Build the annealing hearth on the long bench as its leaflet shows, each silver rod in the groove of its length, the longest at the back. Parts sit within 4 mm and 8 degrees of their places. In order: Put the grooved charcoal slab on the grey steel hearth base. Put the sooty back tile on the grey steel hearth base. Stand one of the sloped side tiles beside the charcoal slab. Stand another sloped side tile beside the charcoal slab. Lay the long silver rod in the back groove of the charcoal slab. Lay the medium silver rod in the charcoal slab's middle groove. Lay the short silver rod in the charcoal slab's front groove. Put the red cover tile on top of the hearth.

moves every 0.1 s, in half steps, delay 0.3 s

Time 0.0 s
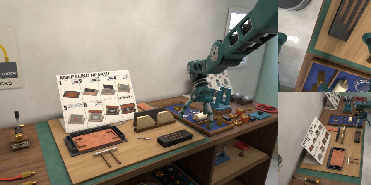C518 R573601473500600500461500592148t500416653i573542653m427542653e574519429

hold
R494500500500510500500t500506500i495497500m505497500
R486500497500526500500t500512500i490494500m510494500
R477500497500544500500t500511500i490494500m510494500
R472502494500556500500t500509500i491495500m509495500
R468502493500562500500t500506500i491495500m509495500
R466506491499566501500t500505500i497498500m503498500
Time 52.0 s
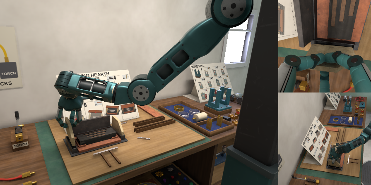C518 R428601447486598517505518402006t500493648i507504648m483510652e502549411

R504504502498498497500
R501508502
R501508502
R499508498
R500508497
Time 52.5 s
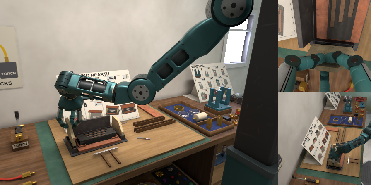C518 R428601447488598516506517402006t500493648i507504648m483510652e502548411

R501506494500500503500
R502506496498500504500
R504510499495500506500
R507516502495500506500
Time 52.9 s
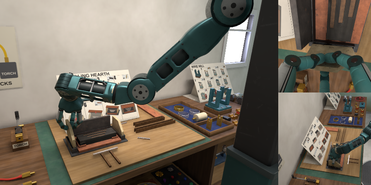C518 R428603447488598516506517402006t500493648i507504648m484510652e502549411

R503520508491500502500
R498522511486500495500
R496520511487500492500
R496516508491500494500
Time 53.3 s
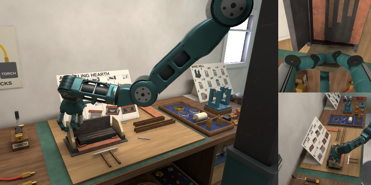C518 R429607447484598512505513401005t500493648i506504648m483510652e504550412

hold
hold
hold
R500502500t500510494i484491488m526485483
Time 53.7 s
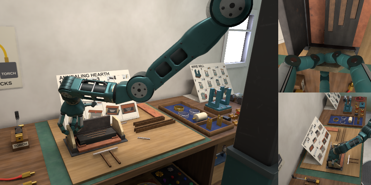C518 R428610449488599506506506400005t500493648i506504648m483510652e500547415

R500502500t500499499i496498496m514492491
Rt500486504i511506503m500500499
Rt500482504i516509504m494503500
Rt500482504i517510505m494504501
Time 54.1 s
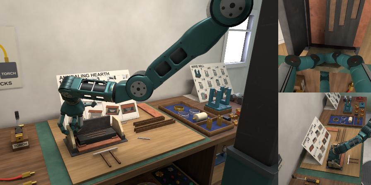C518 R428610449487599506506506400006t500492648i507504648m483510652e500547415

Rt500491502m493504501
Rt500498500i503502501m498501500
Rt500501500
hold
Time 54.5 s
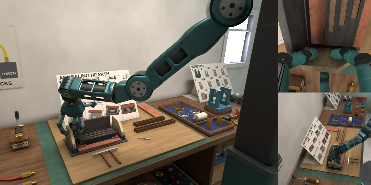C518 R428610449488599505505506400037t500473653i524514653m477513652e500547415

hold
R500492500
R500484500
R500472500
R500462500
R500446500
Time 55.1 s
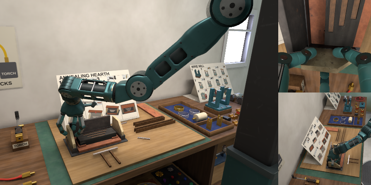C518 R428609449488599506506506400036t500474653i523513653m477513652e501547415

R500438500
R500456500
hold
hold
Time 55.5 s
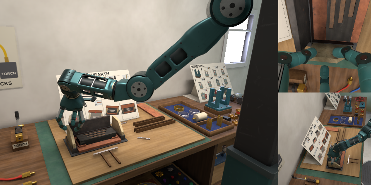C518 R428600449487599506505506400036t500474653i523513653m477513652e501547415

hold
Rt500497501i502501501m498501501
Rt500483504i514508504m486508504
Rt500463505i532519505m468519505
Rt500453500i543525500m458524500
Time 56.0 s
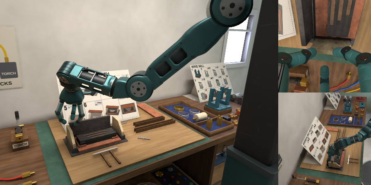C518 R428597448488599505506506400037t500473653i523513653m477513652e500547415

Rt500462496i536521496m464521496
Rt500478495i521512494
Rt500490497
hold
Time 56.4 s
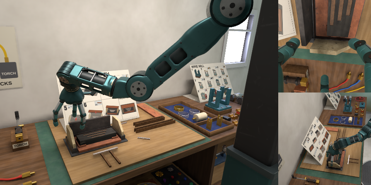C518 R428597448488599505506506400131t500425655i564537656m436537656e500547415

hold
hold
R512500496499504498500t500511500i495497500m504498500
R526500491496510498500t500513500i490494500m509495500
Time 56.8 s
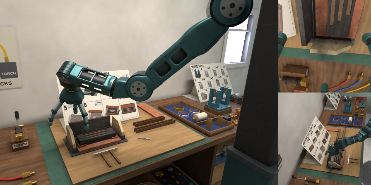C518 R428597448488599505506506400148t500415653i573542652m428542653e500547415

R536504485495516496500t500511500i490494500m509495500
R540506483495518496500t500507500i490494500m509495500
R545512484495520496500t500505500i490494500m509495499
R550516483494522495500t500504500i490494500m509495500
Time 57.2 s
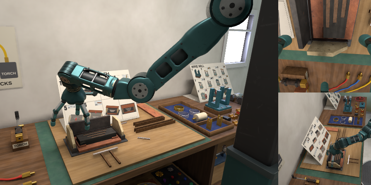C518 R432597447489599504499504400130t500428653i563537653m436537653e503549414

R552522483494524495500t500505500i490494500m509495500
R552526483494524495500t500507500i490494500m510494500
R554532482496524495500t500508500i490494500m509495500
R552534483498522494500t500508500i490494500m510494500
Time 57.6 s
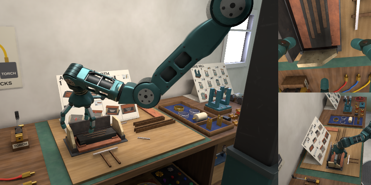C518 R442600443492600502484500401108t500434653i551530653m446531653e508553413

R551536484498520494500t500508500i490494495m510494499
R548538487498520494500t500508500i490494490m510494495
R546538488499520496500t500508499i490494485m510494489
R542538489499518496500t500510498i490494488m511494485
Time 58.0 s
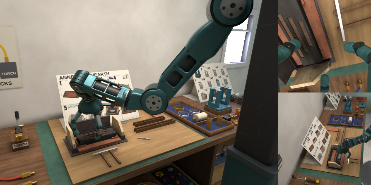C518 R454608439496600500467499406079t500445653i537521650m460523652e514558411

R537534490499516496500t500512493i490494494m510494489
R533532490499514496500t500512489i491495498m509495494
R527528492500510497500t500512487i495497500m509495499
R524524495500508497500t500511491i496498500m505497500
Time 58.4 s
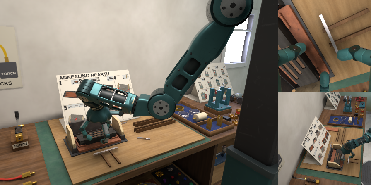C518 R461614437499600500457500410053t500457650i526515637m472516638e519561410

R513514498t500509495m504498500
Rt500507499
Rt500505500
R500500500t500504500
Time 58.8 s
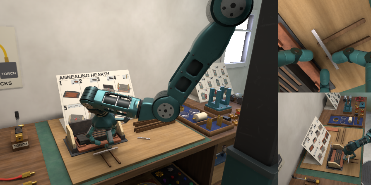C518 R466619436500600501451501413032t500472637i520511637m480512637e522562409

R500502500
R500510500
R500520500
R500524500
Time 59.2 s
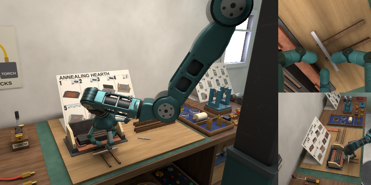C518 R466620436500600501451501413027t500477637i519511637m481511637e522562409

R500524500
R500520500
R500518500t500502500i497499500m503498500
R500512500t500508500i496497500m505497500
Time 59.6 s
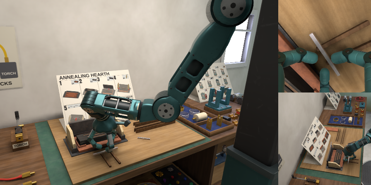C518 R466624436500600501451501413027t500478637i519511637m481511637e522562409

R500506500t500510500i496497500
Rt500504500i495497500m505497500
R500502500t500504500i495497500m505497500
Rt500500499i498499499m502499499
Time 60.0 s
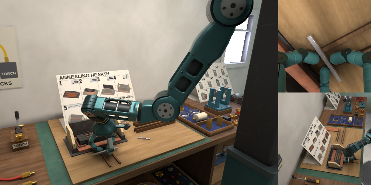C518 R466626436500600501451501413015t500486637i515509637m485508637e522562409

Rt500503497i496498496m504498496
Rt500505496i493496494m506496495
Ri494497495m505497496
Rt500503498i495497496
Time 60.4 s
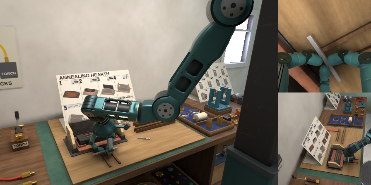C518 R466627436500600501451501413009t500487635i512507636m489506635e522562409

Rm503498498
R500496500
R500492500
R500486500t500501499
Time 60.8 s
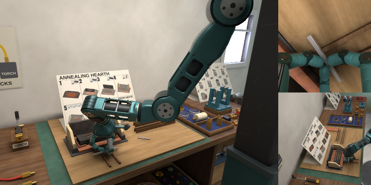C518 R466627436500600501451501413008t500489634i513507635m490506634e522562409

R500482500
R500480500
R500478500
R500476500
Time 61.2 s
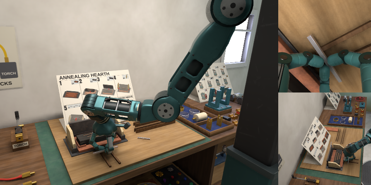C518 R466624436500600501451501413008t500489634i513507635m490506634e522562409

R500478500
R500486500
hold
hold
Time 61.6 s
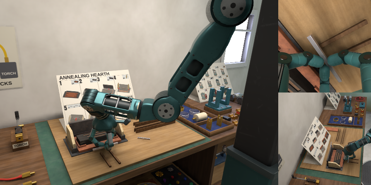C518 R466620436500600501451501413008t500489634i513507635m490506634e522562409

hold
R490486517500500503500
R478474537501500504500
R464468559502502506500
R455472571502502506500
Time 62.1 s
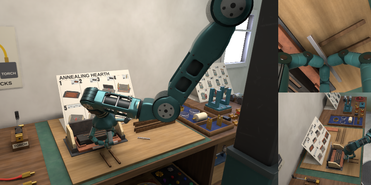C518 R466619436500600501451501413008t500489634i513507635m490506634e522562409

R451484579502502509500
R451496579502500509500t500502499
R459508568503500508500i493496496m504498497
R467514552t500503498i492495495m505497496
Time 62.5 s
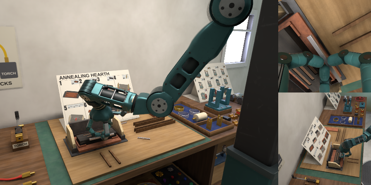C518 R458613448496600501451499413008t500489634i513507635m490506634e514557416

R482512529502500503500
Rt500503498
Rt500502499i493496495m504498497
Rt500501499i494497496m502499498
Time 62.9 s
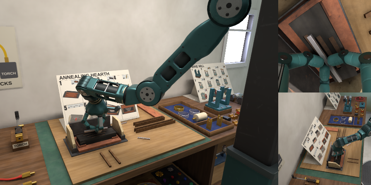C518 R451615461492600502451498413007t500490634i513507636m491505634e508551422

hold
R500500500499498498500i495497497m501499499
R500502500496498495500t500499500
R498504501
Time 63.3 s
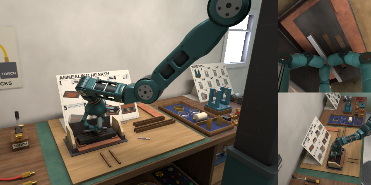C518 R450615462491600503451498413007t500490634i513508636m491505634e508551422

R500506500i496498497m501500499
R502506499
R502506499
R500506500
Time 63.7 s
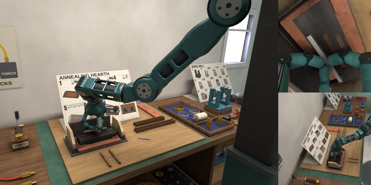C518 R450616462494600501451498413008t500489634i513507636m491505634e507550422

Ri496498498
R498502501
hold
hold
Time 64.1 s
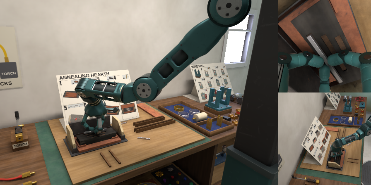C518 R450617462494600501451498413008t500489634i513508636m491505634e507550422

hold
R501500502
hold
Rt500499501i498499498m499501500
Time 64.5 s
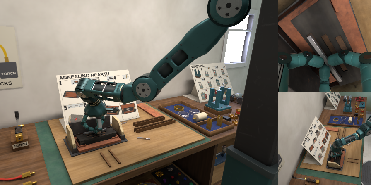C518 R450618462494600501451498413008t500489634i513507636m491505634e506550422

Rt500496502i501500500m496502502
R502500499t500494502i502501500m495503502
Ri503502501m495503502
Rt500497501
hold
R500494500
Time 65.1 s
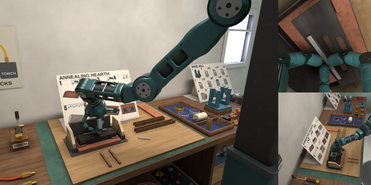C518 R450618462493600501451498413015t500484636i514508636m487508636e507550422

R500486500
R500480500
R500478500
R502484499
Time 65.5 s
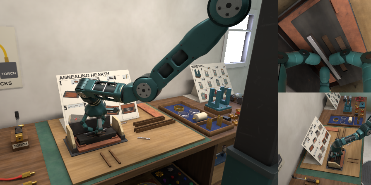C518 R450616462493600501451498413019t500482637i516509636m484509636e507550422

hold
hold
R498500501
hold
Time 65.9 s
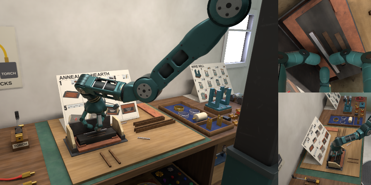C518 R450613462494600501451498413019t500482637i516509636m484509636e507551422

R501496502500498500500t500498500i501501500m499501500
R504474505502494499500
R508452514503488500500
R520444537503488500500
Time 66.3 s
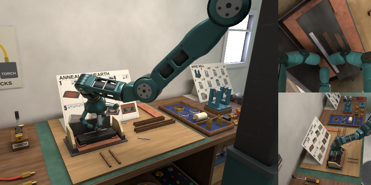C518 R450613462494600501451498413019t500482637i516509636m484509636e507551422

R538452561504490499500
R551470582506494498500
R557486592506494498500
R557496597506496498500
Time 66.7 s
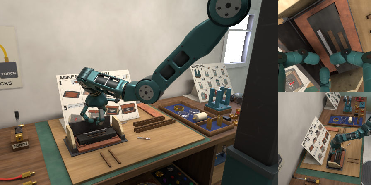C518 R453604467493600503458500409022t500481637i517510636m483510636e511553424

R559502596506500498500
R557516592504510499500
R552534586502516499500
R540558567500516500500
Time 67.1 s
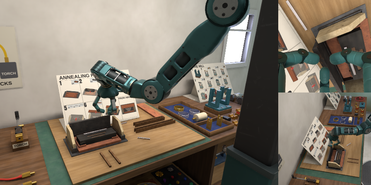C518 R465601485494600506461504408022t500481637i517510636m483510636e517554431

R528574547500512500500
R515578524
R506566511503504500500
R501540502
